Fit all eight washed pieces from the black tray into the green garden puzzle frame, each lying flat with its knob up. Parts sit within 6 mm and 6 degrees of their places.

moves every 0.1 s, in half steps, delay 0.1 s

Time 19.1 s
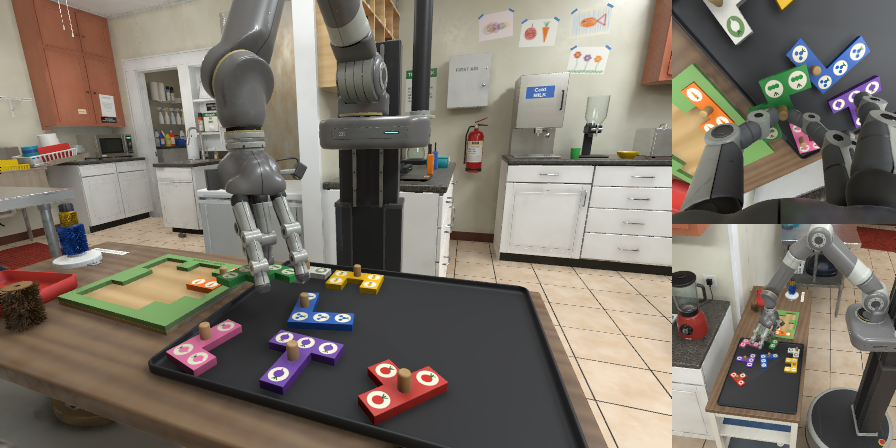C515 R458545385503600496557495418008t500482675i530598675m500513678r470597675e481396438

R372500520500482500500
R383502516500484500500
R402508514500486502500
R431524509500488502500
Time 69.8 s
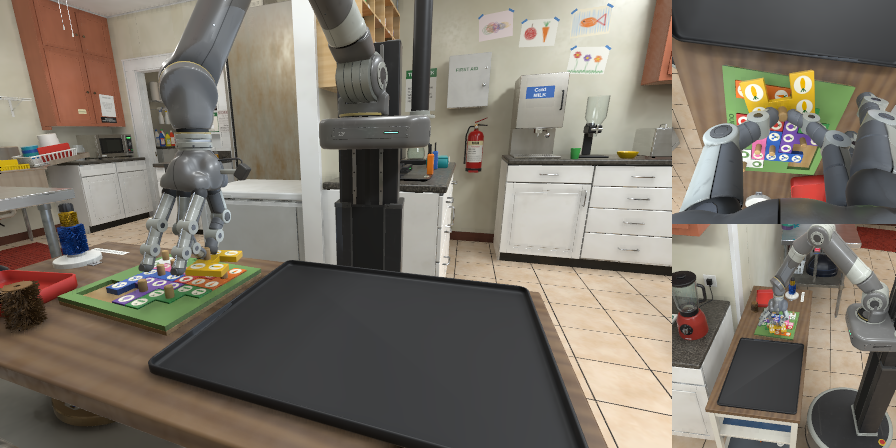C515 R431545401499600496484496401008t500481675i530601674m500513677r470603673e474397442

R398500489498426500500i500498501r500497502
R399500487500428500500
R403500488500428500500
R407500488498430502500i500499500r500500499
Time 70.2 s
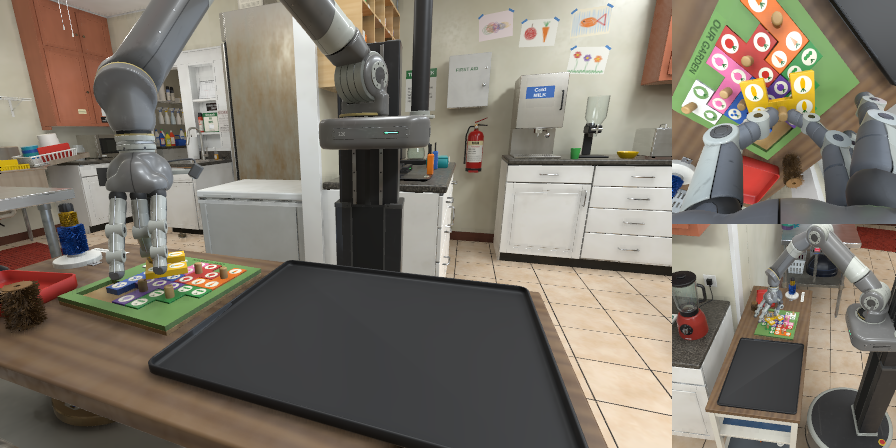C515 R408545399503600496540496408008t500481675i530599675m500513677r470600675e457407447

R414502492498438502500
R430508493498450502500i500498500
R452526493500464502500i500497501r500496502
R472540495500478502500
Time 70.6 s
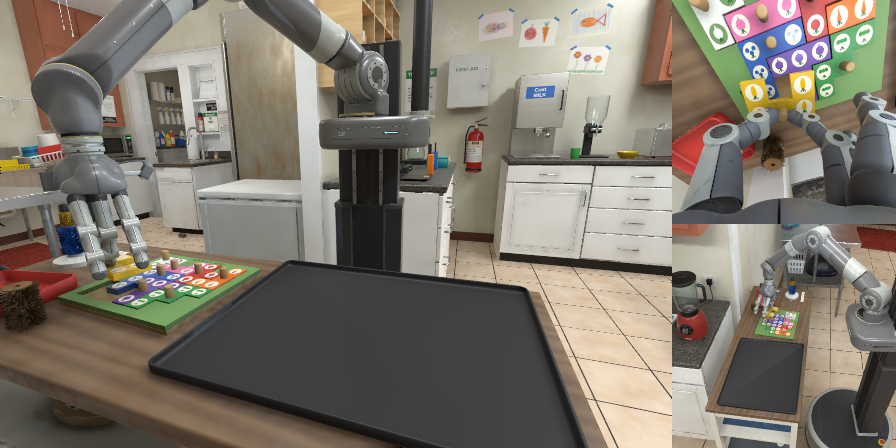C515 R391547397504600497575495434008t500481675i530597675m500513677r470600674e447418449

R486536497
R496522499
R500508500500500500500
hold
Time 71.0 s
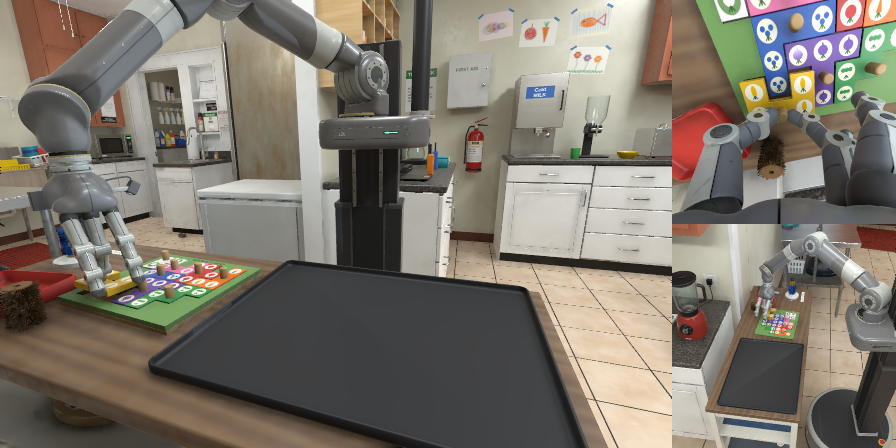C515 R388554396504600497579495439008t500481675i530596676m500513677r470596676e444423449

hold
hold
R502500498500496500500
R505500497502494498500
